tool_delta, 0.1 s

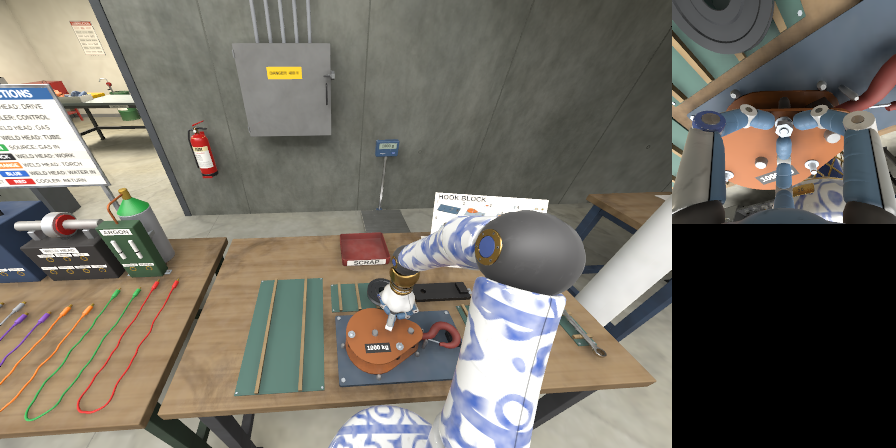R 173 676 425, 0 100 1, 55 1 -83, 24, tips 0 -20 132, 17 10 132, -18 10 132. Base. Camera 744, 0 60 80, 100 0 0

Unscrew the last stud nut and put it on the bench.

R499499500500500498494t500505500i496498500m504498500 B500500500
